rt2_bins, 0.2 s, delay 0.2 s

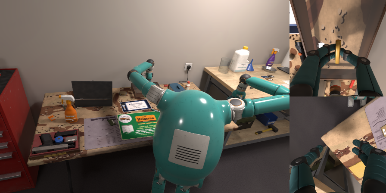R 372 -326 191, 0 -1 -100, 0 100 -1, 76, tips 0 -47 146, 12 46 147, -12 46 147. L 615 390 82, 0 1 -100, 88 48 1, 2, tips 0 10 144, 12 -8 145, -12 -8 145. Base. Camera -885 133 943, 83 15 -54, 23 -97 9

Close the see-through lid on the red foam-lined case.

0 128 128 128 128 128 128 102 128 128 128 128 128 128 128 128 128 115 123 147 128 128 124 255 128 128 128 128 128 128 128 128 128 128 128 128
